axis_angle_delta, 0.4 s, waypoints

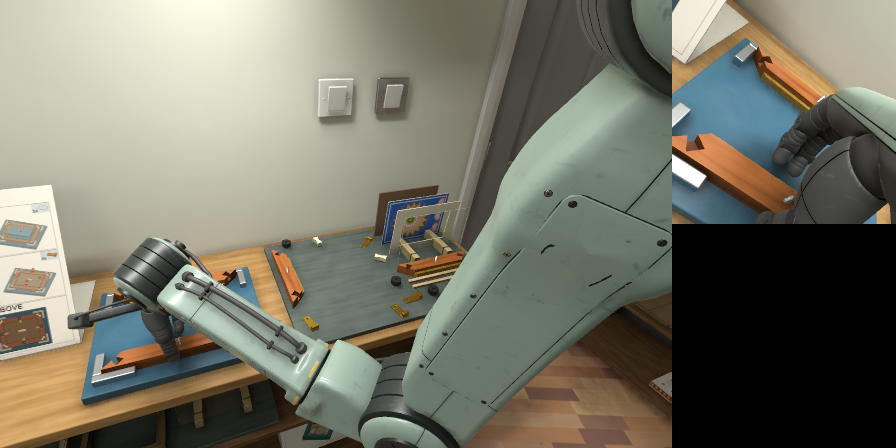R 534 239 53, -4 0 -100, 98 -18 -4, 48, tips 19 23 149, 31 91 150, 9 89 150, -14 48 79. Base. Camera 6 258 588, 71 -48 -52, -53 -85 5

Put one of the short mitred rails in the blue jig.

position: 1.6 -5.0 3.1; rotation: -0.01 -0.02 1.00 15.6; gripper: 4.7; thumb: 0.0 0.0 0.0; index: 0.0 -0.2 0.0; middle: 0.0 0.1 0.0; ring: 0.0 0.0 -0.1
base: 0.0 0.0 0.0
